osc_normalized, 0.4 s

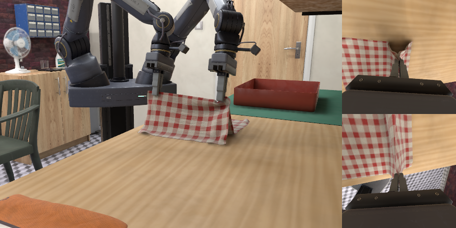R 458 44 118, 16 -17 -97, 68 -69 24, 2. L 616 200 119, 17 -17 -97, 68 -69 24, 2. Base. Camera 1452 -232 281, -93 30 -22, 31 95 0

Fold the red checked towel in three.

[-0.342, 0.356, 0.060, -0.208, -0.195, 0.000, 0.93, -0.347, 0.357, 0.060, -0.211, -0.196, 0.001, 1.00, 0.000, 0.000, 0.000]
